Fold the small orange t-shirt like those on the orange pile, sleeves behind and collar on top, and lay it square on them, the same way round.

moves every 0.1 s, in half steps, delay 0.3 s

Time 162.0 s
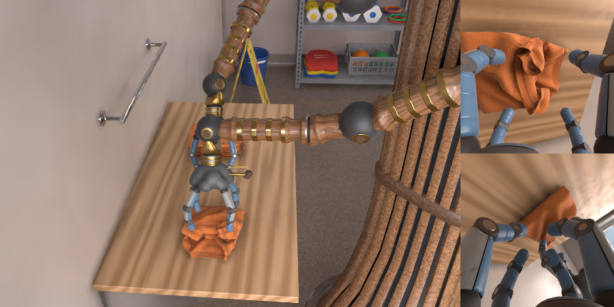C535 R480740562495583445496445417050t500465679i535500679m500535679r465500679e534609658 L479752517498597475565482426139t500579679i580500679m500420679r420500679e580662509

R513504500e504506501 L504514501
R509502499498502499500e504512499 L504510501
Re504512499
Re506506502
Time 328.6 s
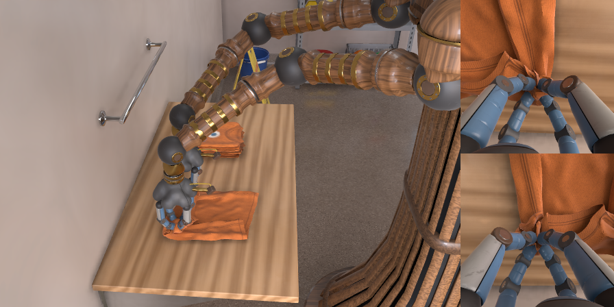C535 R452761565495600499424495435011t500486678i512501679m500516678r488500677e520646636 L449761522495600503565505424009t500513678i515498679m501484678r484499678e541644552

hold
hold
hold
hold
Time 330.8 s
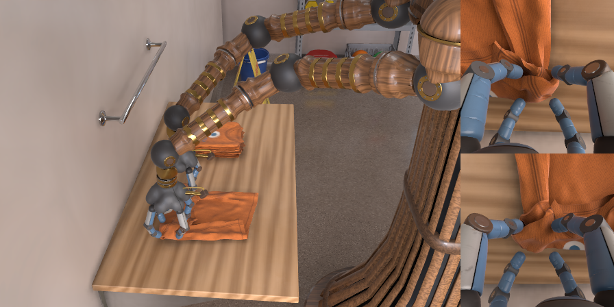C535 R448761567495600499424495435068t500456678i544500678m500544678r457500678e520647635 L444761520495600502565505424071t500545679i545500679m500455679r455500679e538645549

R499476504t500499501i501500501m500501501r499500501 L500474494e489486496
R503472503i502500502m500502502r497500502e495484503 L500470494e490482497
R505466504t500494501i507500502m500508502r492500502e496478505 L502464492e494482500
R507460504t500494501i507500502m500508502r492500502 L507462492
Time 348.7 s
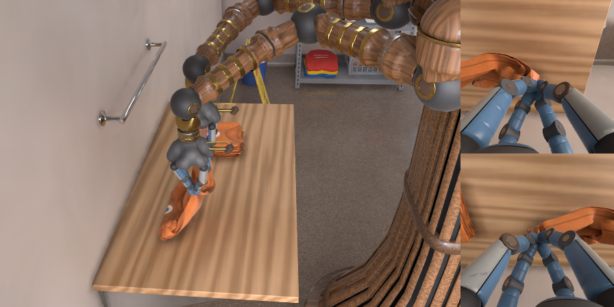C535 R469718568501600498424499435003t500490680i514500680m500512680r490500681e525622653 L465718516500600501565501424002t500508680i510500679m501487677r494497682e552615565

R479448500499500502500 L480450498
R479448500499500504500 L480448498501500503500e485474489
R479448500 L482448497501500503500e487472489
R482448498501500503500t500528481 L482448497501500504500e487476489
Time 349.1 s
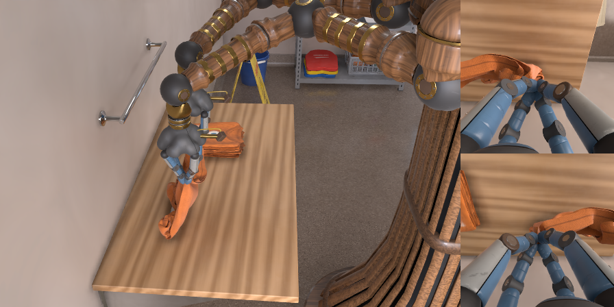C535 R464707568499600498424499435003t500490680i514500680m500512680r490500681e524617653 L460707516499600502565502424002t500508680i510500679m501487677r494497682e550610564

R484446499501500504500 L482448497
R484446499e497474495 L484448497501500503500
R483448501499500504500e496472492 L484446497501500504500
R483446501e499474496 L484446499503500505500
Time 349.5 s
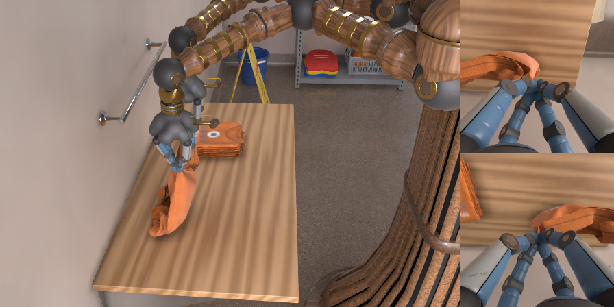C535 R459694569496600498424496435003t500490680i514500680m500512680r490500681e524611652 L455694516497600502565504424002t500508680i510500679m501487677r494497682e549604562

R485446500501500504500e499478496 L486448498
R488446498e498476493 L485446495501500503500
R490452499499500502500 L487452496
R490456499499500502500 L490456499501500503500
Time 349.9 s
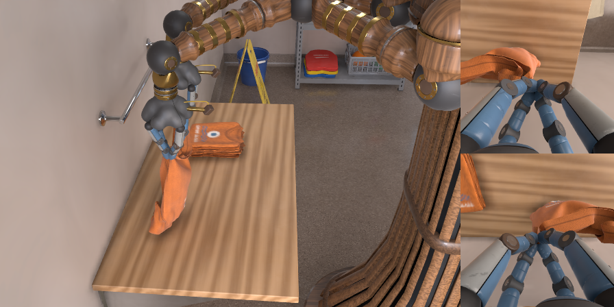C535 R455685569494600497424494435003t500490680i514500680m500512680r490500681e524605652 L451684516494600503565506424002t500508680i510500679m501487677r494497682e548598561

R492460500 L492462500
R494468498501500503500 L494468498501500503500
R496476499 L497476497e492486491
R499482497499500502500 L499482497
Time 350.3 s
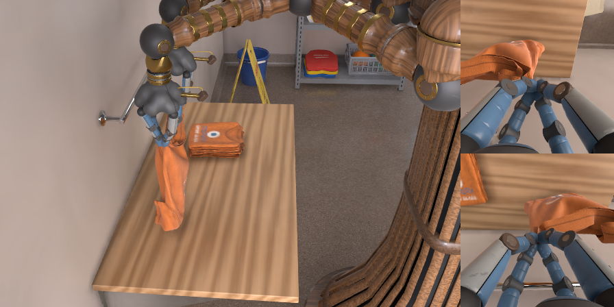C535 R452674570493600497425493435003t500490680i514500680m500512680r490500681e524600651 L448674516493600504564508424002t500508680i510500679m501487677r494497682e547594559

R501488498
L503496497
hold
hold
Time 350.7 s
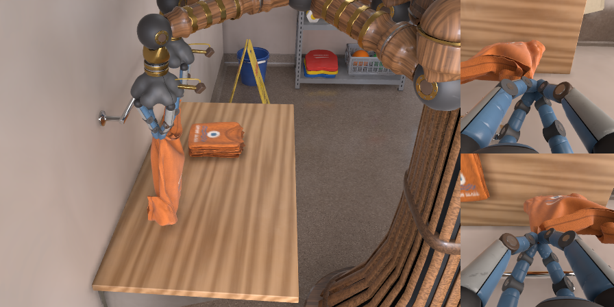C535 R451670570491600497425492435003t500490680i514500680m500512680r490500681e525599651 L447670516492600504564509424002t500508680i510500679m501487677r494497682e547591559

hold
hold
hold
hold
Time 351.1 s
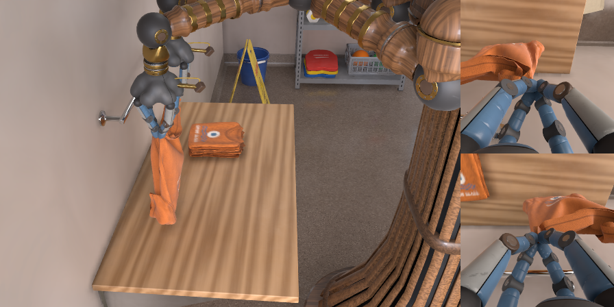C535 R451670570491600497425492435003t500490680i514500680m500512680r490500681e525599651 L447670516492600504564508424002t500508680i510500679m501487677r494497682e547591559

hold
R494498498 L494498498499500502500
R485500502501500503500 L484498499
R478502504e493502489 L475500499501500503500
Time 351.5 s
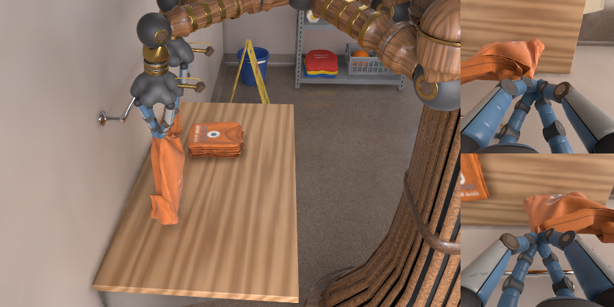C535 R451670570491600497425492435003t500490680i514500680m500512680r490500681e525599651 L447670516492600504564508424002t500508680i510500679m501487677r494497682e547591559

R473502506501500504500e493502489 L471502499501500504500
R471502506e494508492 L471504499501500504500
R475506505501500504500e492514491 L475508500501500504500
R486510504500500506500e495514496 L485510500500500506500
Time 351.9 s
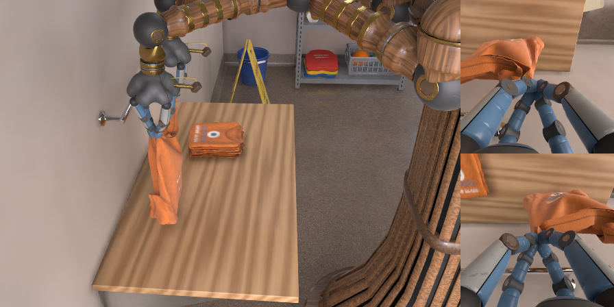C535 R447670571490599497425491435003t500490680i514500680m500512680r490500681e524598650 L443670516490599504564509424002t500508680i510500679m501487677r494497682e544592557

R499516504e499512502 L499516497
R516522501 L517522499
R530528499 L530530499
R539530497501500498500 L539530497501500498500
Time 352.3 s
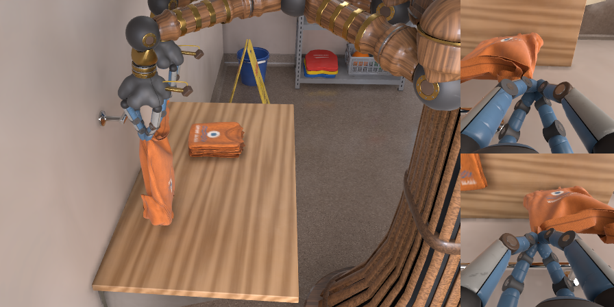C535 R441673572487599498425489435003t500490680i514500680m500512680r490500681e523600650 L437672517487599504564511424002t500508681i510499679m501487677r494497682e543594556

R540526498 L541526496
R542520494499500497500 L542522494501500498500e513506511
R542516494 L542518494e515504511
R544512495501500496500 L542512492499500497500e515506511
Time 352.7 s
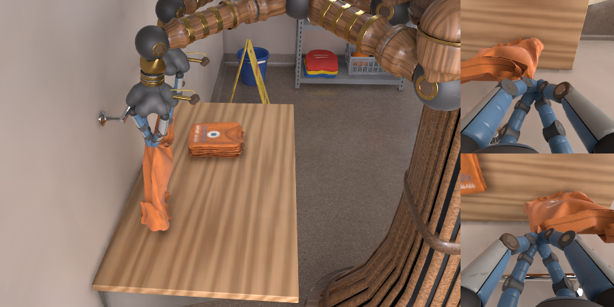C535 R449680573487599498425489435003t500490680i514500680m500512680r490500681e526603653 L445679517488599504564511424002t500508681i510499679m501487677r494497682e547597560

R546510494501500496500 L546510494499500496500e517506512
R544510493e507504511 L545510495e516502509
R544512495499500497500e510504514 L545510495
R545512495499500496500 L545512495499500496500
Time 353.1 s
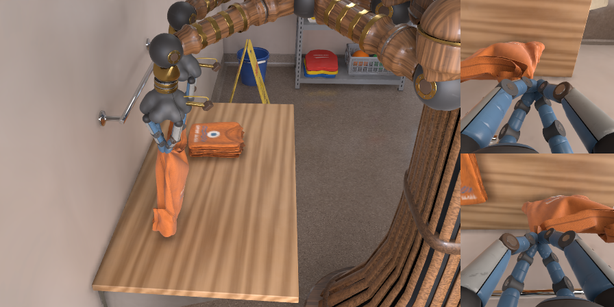C535 R457683572489599498425490435003t500490680i514500680m500512680r490500681e528604657 L452683516489599504564510424002t500508681i510499679m501487677r494497682e552597563

R546512494 L544514493
R542514494499500496500 L542516494
R542516494 L540516494499500497500
R542518494501500496500e507508511 L542518494499500496500
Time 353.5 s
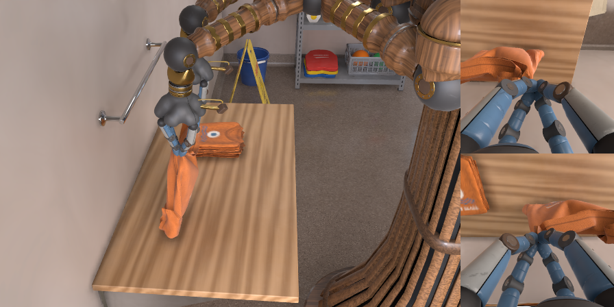C535 R466686571491600497425491435003t500490680i514500680m500512680r490500681e530605660 L462685516491600504564509424002t500508681i510499679m501487677r494497682e557597566

R542518494501500496500e506506508 L542518494
R540518494e504512508 L540520494501500496500e509504505
R537520495499500496500e506516508 L540520494499500496500e509504505
R535518494 L535518494
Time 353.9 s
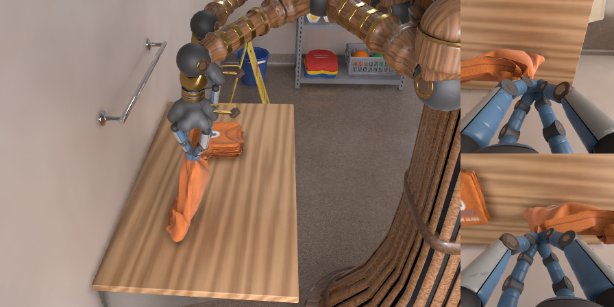C535 R476690571493600497424493435003t500490680i514500680m500512680r490500681e532607662 L472690515493600504565507424002t500508681i510499679m501487677r494497682e562599569

R533516496 L531518495499500497500
R529514494501500498500 L526514496
R523512495 L522512496501500498500
R516510495499500497500 L518510495
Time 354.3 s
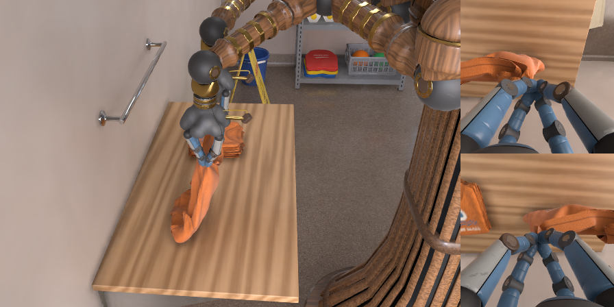C535 R483694570495600497424494435003t500490680i514500680m500512680r490500681e533609664 L478694514495600503565506424002t500508681i510499679m501487677r494497682e565600571

R511506497 L514508496501500498500
R507502498
hold
L503498497
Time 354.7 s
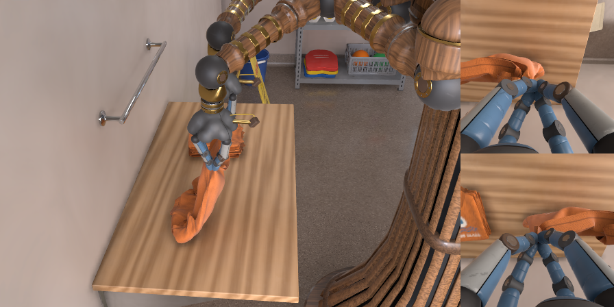C535 R487697570496600496424495435003t500490680i514500680m500512680r490500681e534611665 L483697514496600504565505424002t500508681i510499679m501487677r494497682e567601572

hold
hold
hold
R503498499
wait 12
R508502496 L507502498
R514508496 L514508496
R520514496 L520514496
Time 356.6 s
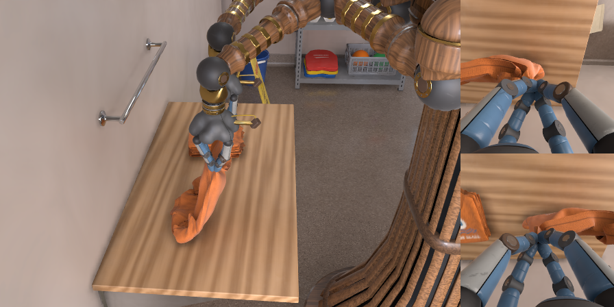C535 R487697570496600496424495435003t500490680i514500680m500512680r490500681e534611665 L483697514497600504565505424002t500508681i510499679m501487677r494497682e567601572

R526518496 L525518495
R530524497501500498500e501510503 L528524496501500498500e505510504
R535528496 L535530496e507512504
R538532493 L540534494e511518506
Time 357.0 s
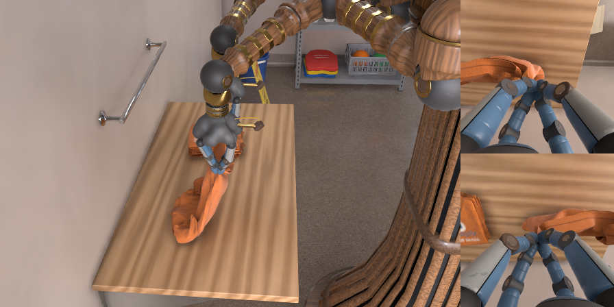C535 R492701569497600496424495435003t500490680i514500680m500512680r490500681e535613665 L487701513497600504565505424002t500508681i510499679m501487677r494497682e569603573

R542538494501500498500 L542538492499500497500e513522506
R544540495 L544540495
R544540495 L544540495
R544540493501500498500 L544540493501500498500
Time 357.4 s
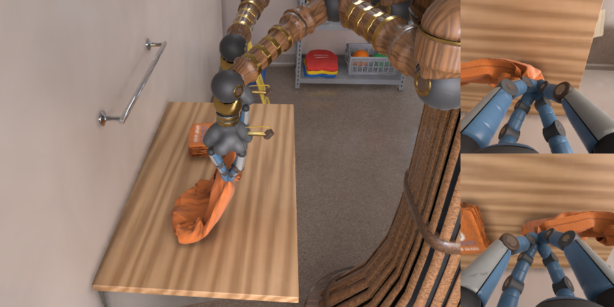C535 R499708569498600497424496435003t500490680i514500680m500512680r490500681e535616666 L495708513498600503565504424002t500508681i510499679m501487677r494497682e572605574

R544542495 L544542495
R542542494499500497500e507526504 L542544494e511522506
R541542496 L540544494501500498500
R542542494 L540542494
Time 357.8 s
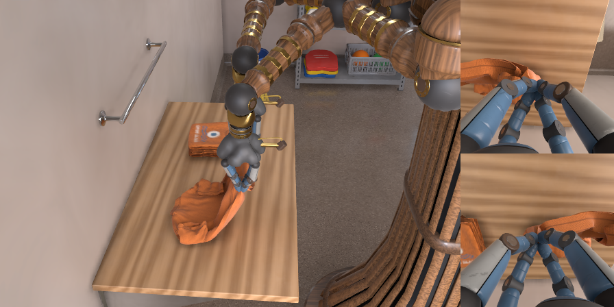C535 R509719568499600497424497435003t500490680i514500680m500512680r490500681e537623667 L505718512499600503565503424002t500508681i510499679m501487677r494497682e577611576

R540544494 L540544494
R539542496 L539544496e511516504
R541544496 L539544496e502502501
R539544496 L539544496e494494498
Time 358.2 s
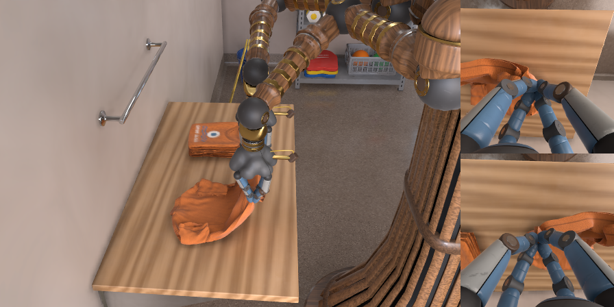C535 R516727567500600496424497435003t500490680i514500680m500512680r490500681e538630667 L512727511500600503565503424002t500508681i510499679m501487677r494497682e580617577

R538546493 L538546493e492492500
R535546494 L537546495e496506499
R537546495 L537546495e496510499
R537544495 L537546495e498514499
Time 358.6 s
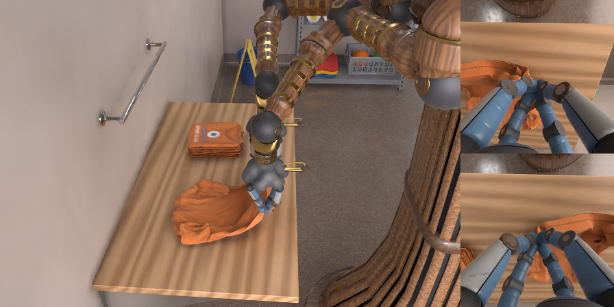C535 R525739567500600496424497435003t500490680i514500680m500512680r490500681e540637667 L521739511500600504565503424002t500508681i510499679m501487677r494497682e580616577

R537546495 L537546495e496514499
R537546497 L537546495e500518500
R535546496 L535546494e504524501
R531542495 L531542495e496518499
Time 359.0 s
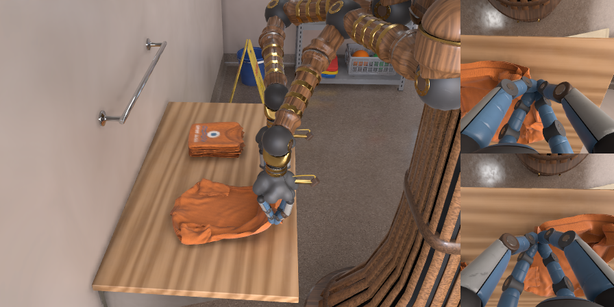C535 R532748566500600496424497435003t500490680i514500680m500512680r490500681e542645666 L528748510500600503565503424002t500508681i510499679m501487677r494497682e579619577

R529536494 L528538496e494514498
R524530497 L524532497
R520526496 L520526496
R515520498 L516518497
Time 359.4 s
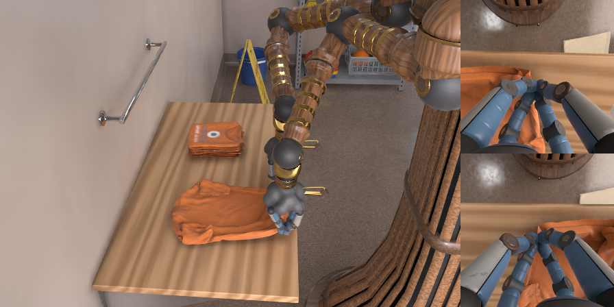C535 R539757566500600496424497435003t500490680i514500680m500512680r490500681e544653666 L534758510500600503565503424002t500508681i510499679m501487677r494497682e579624576

R511514497 L511514497
R507506498 L507508498
hold
hold
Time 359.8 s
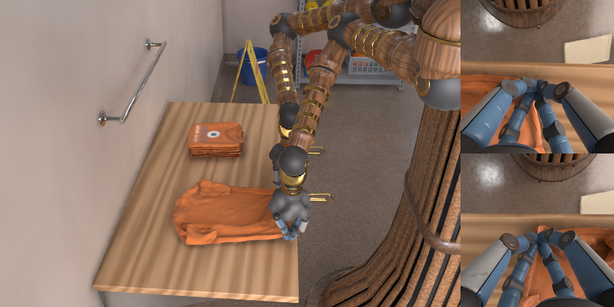C535 R542762565500600496424497435003t500490680i514500680m500512680r490500681e546656665 L538762509500600503565503424002t500508681i510499679m501487677r494497682e581628576

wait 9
L502494501
R501498496 L501490503
R501496496 L501486504e487472500
R501494496498500499500 L502482507e480462498
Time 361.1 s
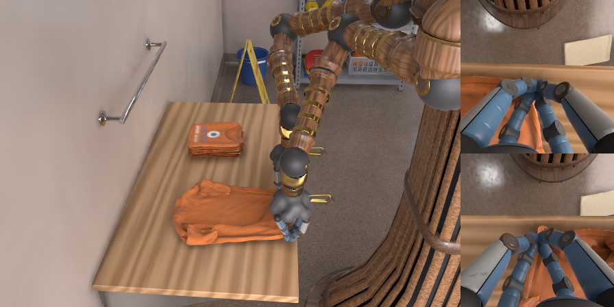C535 R542763566500600496424497435003t500490680i514500680m500512680r490500681e546656665 L538763509500600503565503424002t500508681i510499679m501487677r494497682e581628577

R501492496496500501500 L501478511502500501500e489462501
R503492497 L502478513e501470503
R503490497497500501500 L503484516503500499500
R502490494496500501500 L503492518
